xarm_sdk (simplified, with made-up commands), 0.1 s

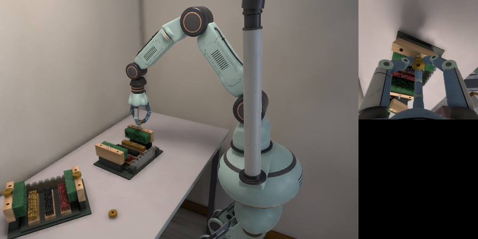R 481 17 147, 0 0 -100, -98 20 0, 22, tips 0 -19 145, 16 10 145, -16 10 145. Base. Camera -184 966 714, 39 -81 -44, -90 -44 2
arm.set_servo_cartesian([481.5, 16.9, 147.1, 179.8, -0.2, -101.6])
arm.set_gripper_position(129)
arm.move_thumb(0.0, -18.6, 145.3)
arm.move_index(16.5, 9.8, 145.1)
arm.move_middle(-15.7, 10.0, 144.8)
base.move(0.0, 0.0, 0.0)

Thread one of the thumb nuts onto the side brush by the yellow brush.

arm.set_servo_cartesian([481.5, 16.9, 145.1, 179.8, -0.2, -101.7])
arm.set_gripper_position(125)
arm.move_thumb(0.0, 11.7, 125.3)
arm.move_index(-17.9, -13.6, 114.1)
arm.move_middle(18.1, -12.8, 115.9)
base.move(-0.1, 0.1, 0.0)
